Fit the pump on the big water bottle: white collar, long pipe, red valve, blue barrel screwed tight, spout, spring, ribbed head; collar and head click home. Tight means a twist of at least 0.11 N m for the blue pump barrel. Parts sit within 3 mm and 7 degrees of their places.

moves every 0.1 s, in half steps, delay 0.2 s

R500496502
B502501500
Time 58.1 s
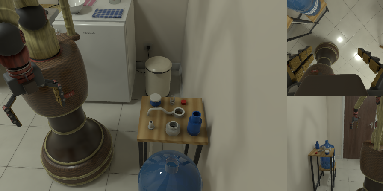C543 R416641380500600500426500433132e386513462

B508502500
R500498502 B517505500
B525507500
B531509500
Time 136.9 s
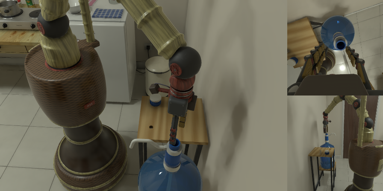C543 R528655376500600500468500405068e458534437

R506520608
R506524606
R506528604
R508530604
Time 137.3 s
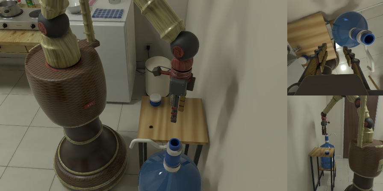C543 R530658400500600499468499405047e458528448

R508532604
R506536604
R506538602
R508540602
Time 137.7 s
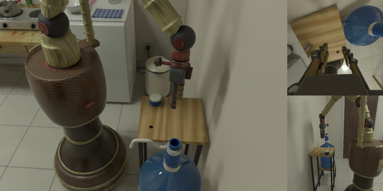C543 R532664420499600499468499405044e460527458

R506544600
R508548598
R507554592
R505558580
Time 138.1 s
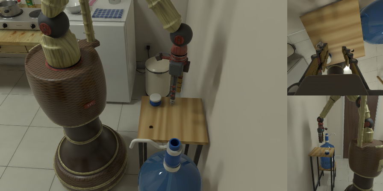C543 R534675445499600499468499405044e465529467

R502554552
R499546524
R498524504
hold
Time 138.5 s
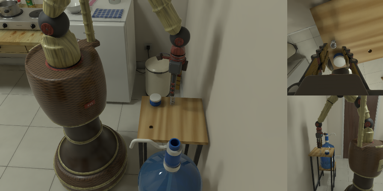C543 R535686461499600499468499405044e472535473

hold
hold
R498506504500500498500
R498516504500500498477
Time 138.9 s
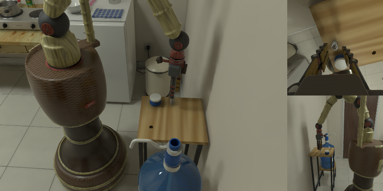C543 R535691462499600500468500405044e473537473

R498524502
R498524500
R498516500
hold
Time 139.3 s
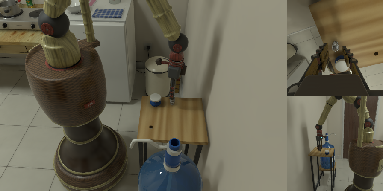C543 R535694463500600500468500405044e475539473

hold
hold
hold
hold
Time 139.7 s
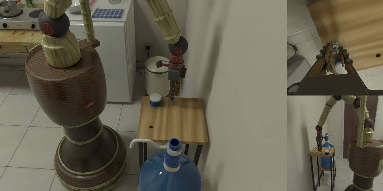C543 R535697462500600500468500405025e476541473

R498486500
R496472500
R496452500
R496442500
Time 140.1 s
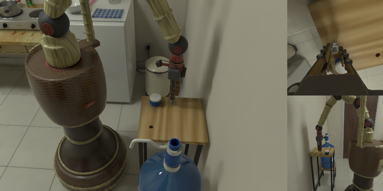C543 R535696462500600500468500405024e476540473

R498442500
R496452502
R498470500
hold
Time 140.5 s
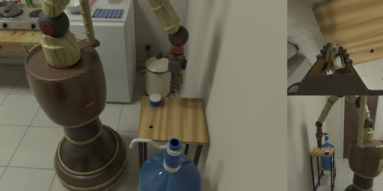C543 R535684462501600500468500405024e470534474

hold
hold
R497480482
R494464460
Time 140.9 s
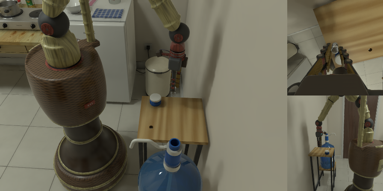C543 R535682462500600500468500405024e469532474

R491452434
R487452417
R487450407
R490452406
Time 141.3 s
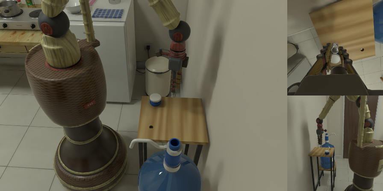C543 R534675452501600501468501405024e465529471

R489454408
R487456407
R488454405
R488456405
